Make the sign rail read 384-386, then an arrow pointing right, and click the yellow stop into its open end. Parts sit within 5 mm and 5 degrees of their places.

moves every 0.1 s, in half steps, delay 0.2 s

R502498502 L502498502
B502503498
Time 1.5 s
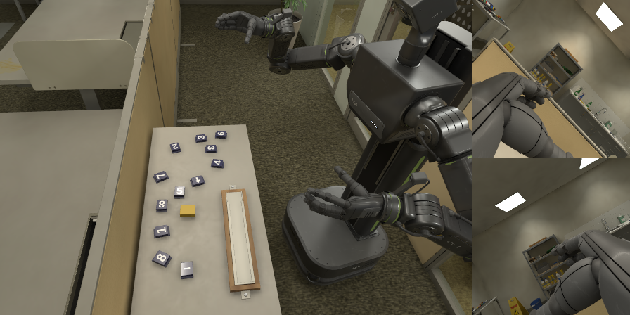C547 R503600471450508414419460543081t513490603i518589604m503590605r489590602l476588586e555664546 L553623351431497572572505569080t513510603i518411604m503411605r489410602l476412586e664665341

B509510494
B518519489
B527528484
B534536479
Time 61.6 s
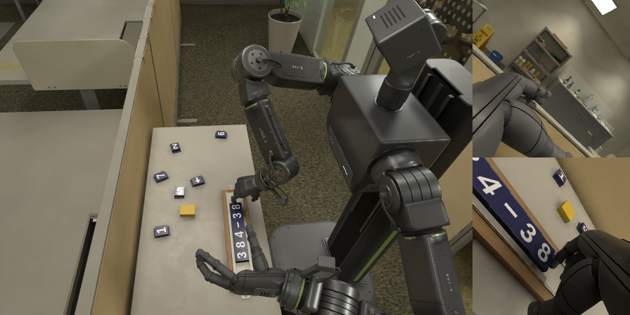C547 R516701393499597524401501489031t513509604i513569605m505537562r492534555l482533550e516610440 L503623315445497584584505555080t513510603i518411604m503411605r489410602l476412586e610665285

R497464522500494500500t500507500i500494500m500500497r500500498l500500498e514446514
R490454554502480500500t500501500i500499500m500499500r500500501l500500501e515428550
R483454588502462500500i500501500m500500501r500500501l500500501e509436604
R479460617504446502500t500497500l500500501e510446650
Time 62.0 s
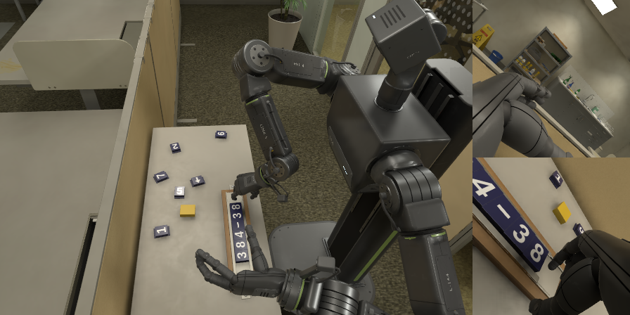C547 R515698395498597524401501487025t513514604i513565605m505537561r492534554l482533549e517607440 L503623315445497584584505555080t513510603i518411604m503411605r489410602l476412586e610665285

R476470633504436502500e519460685
R478478639504430502500e536488717
R478484639504426502500e561518746
R480490639504426502500e596550761
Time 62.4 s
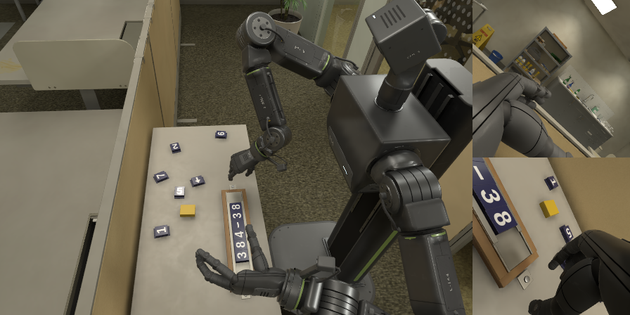C547 R511691413490597524409501459028t513511604i513567605m505537563r492534556l482533550e519597461 L503623315446497584584505555080t513510603i518411604m503411605r489410602l476412586e610665285

R478494639504426504500e636588762
R478498633502428504500e665618735
R478500629502430506500e680628691
R476504625500432506500e674620637
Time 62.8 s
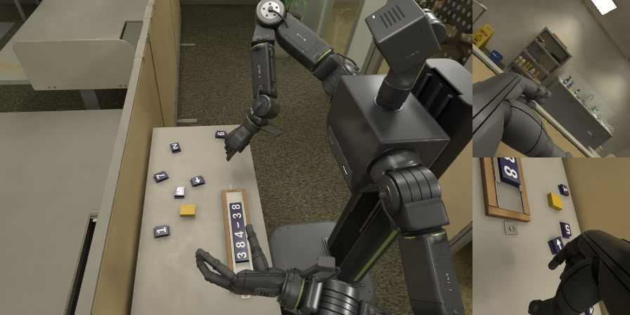C547 R507690435481596520433502426028t513511604i513567605m505537563r492534556l482533550e533602502 L503623315446497584584505555080t513510603i518411604m503411605r489410602l476412586e610666285

R474506619500434506500e649608590
R473508615498436508500e618592556
R471512615498438506500e583568530
R473518607498444506500
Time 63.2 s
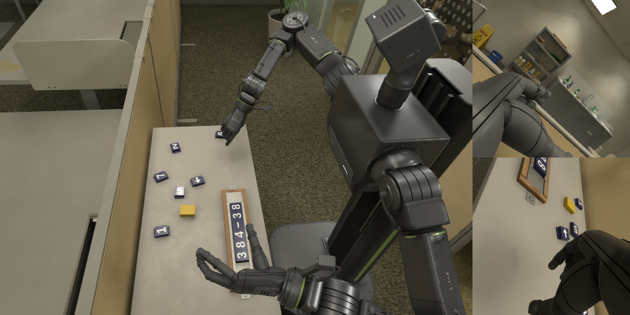C547 R503691455473596512465502406028t513511604i513567605m505537563r492534556l482533550e560622528 L503622316446497584584505555080t513510603i518411604m503411605r489410602l476412586e610665285

R475522585498456506500
R482522558498472504500
R489514530
hold
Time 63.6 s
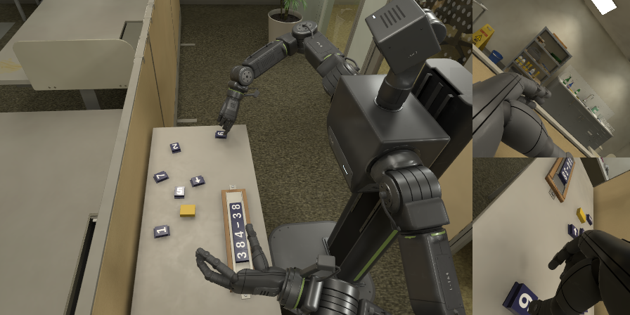C547 R499694472468595502493500400028t513511604i513567605m505537563r492534556l482533550e572631532 L503622316445497584584505555080t513510603i518411604m503411605r489410602l476412586e610665284

hold
R500500500502498500500
hold
hold
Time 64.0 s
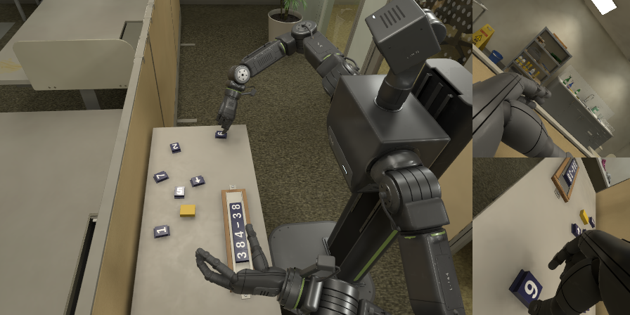C547 R498695474468595501497500400028t513511604i513567605m505537563r492534556l482533550e571631532 L503622316445497584584505555080t513510603i518411604m503411605r489410602l476412586e610665284

R496516500
R492532502
R488542502500500502500
R488540502t500503500i500497500e470498493
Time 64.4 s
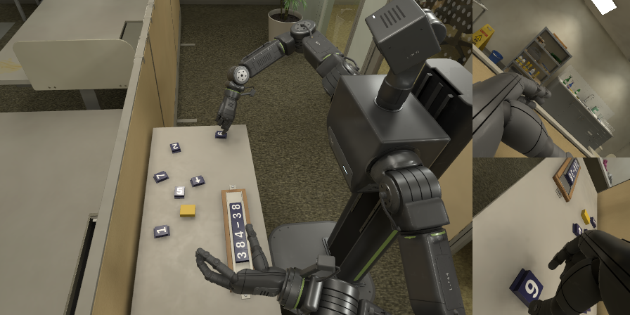C547 R497697474468595501497500400028t513511604i513567605m505537563r492534556l482533550e570630531 L503622316445497584584505555080t513510603i518411604m503411605r489410602l476412586e610665284

R492532500t500509500i500492500e478504495
R494520500t500512500i500488500e486506498
R498510500t500512500i500488500e490504498
Rt500501500i500498500m500500499e494500498
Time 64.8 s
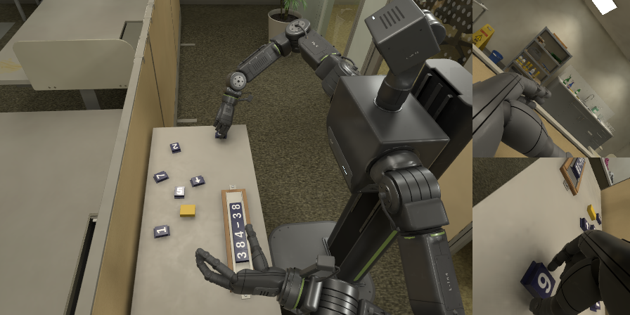C547 R495703474467595501497500400021t513516605i513562605m505537563r492534556l482533550e566629530 L503623316445497584584505555080t513510603i518411604m503411605r489410602l476412586e610666284

Rt501504499i501495499m500500497r500500498l500500498
Ri501495498l501500498
Rt501509498i501491498m500500497r500500497
Rm500500497l501500498
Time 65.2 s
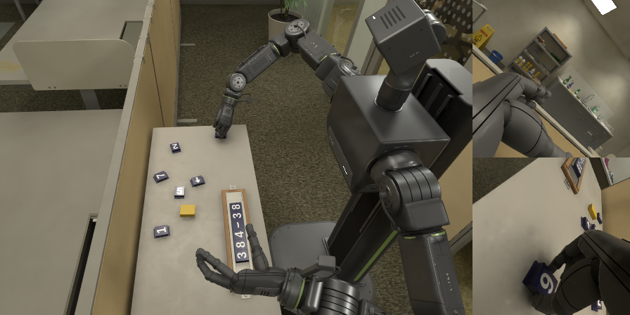C547 R495704474467594501497500400018t512518605i512560606m505537562r492534555l482533550e565630530 L503622316445497584584505555080t513510603i518411604m503411605r489410602l476412586e610666284

R504490494r500500498
R504470484m500500497r500500498l500500498
R509452456500498500500e502504500 Le500498500
R519444415500496500500e484500496
R528448377500494500500r500501498l500501499e456494485
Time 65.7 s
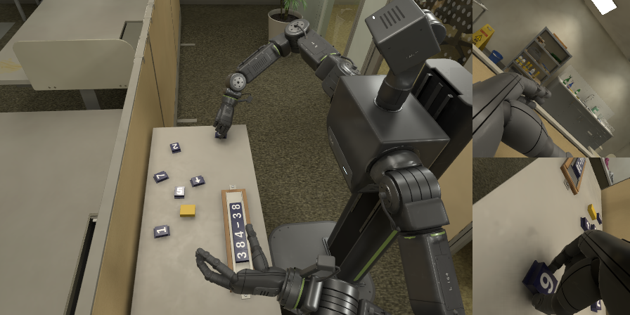C547 R495703473467594501497500400017t512519604i512559605m505537557r492534552l483533547e565629530 L503623316445497584584505555080t513510603i518411604m503411605r489410602l476412586e610666284

R533456347500492500500e427484470
R535468331498490500500e401476453
R537478323498490500500e380470430
R539488319498490500500
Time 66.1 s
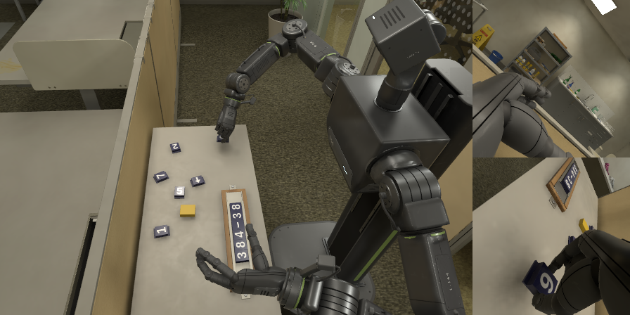C547 R498694457467595501500501400017t512519604i512559605m505537556r492535550l482534545e560629528 L503622316445497584584505555080t513510603i518411604m503411605r489410602l476412586e610666284

R541496317498490500500
R541504323498490500500
R539512331496490500500
R532520357496492502500
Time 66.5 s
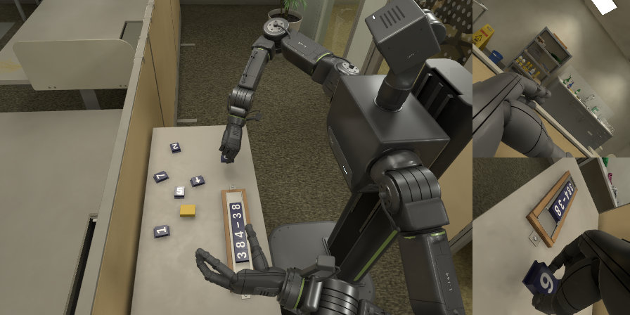C547 R502692432468595500505502400017t512519604i512559605m505537556r492535550l482534545e540624516 L503623316445497584584505555080t513510603i518411604m503411605r489410602l476412586e610665284

R525528391496494502500
R518526431
R509518466498498500500
hold
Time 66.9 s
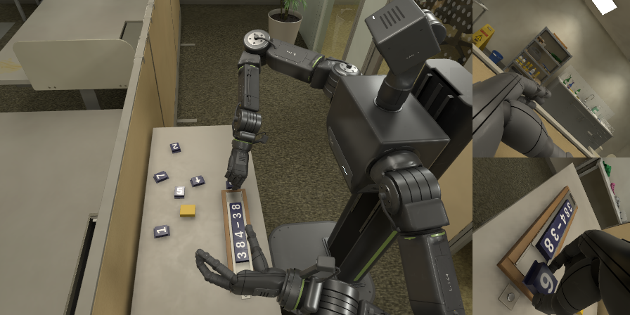C547 R508695404468595498510501401017t512519604i512559605m505537556r492535550l482534545e524628498 L503623315445497584584505555080t513510603i518411604m503411605r489410602l476412586e610665284

R502504498
hold
hold
R500506504
